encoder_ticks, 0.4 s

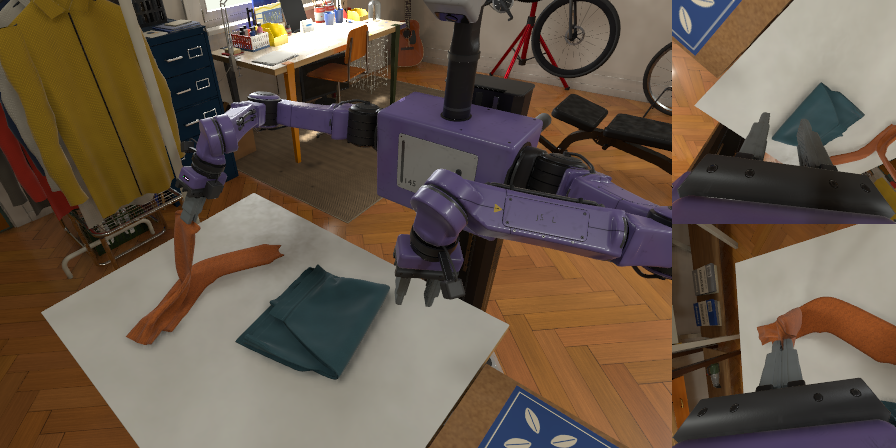R joints 100 70 95 108 -75 -111 -25, 556 -380 1020, 44 -26 -86, -90 -16 -41, 3. L joints 110 51 90 107 -31 -113 -46, 460 158 1033, 0 -17 -99, 63 -77 13, 40. Torso joints 681. Base. Camera 904 400 1567, -58 -54 -60, -65 76 -5
3190,2846,3126,3279,1199,789,1767,3,3300,2633,3071,3269,1701,758,1530,40,681,0,0,2048

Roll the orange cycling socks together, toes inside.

3186,2873,3096,3319,1226,766,1851,0,3300,2633,3071,3269,1701,758,1530,40,681,0,0,2048
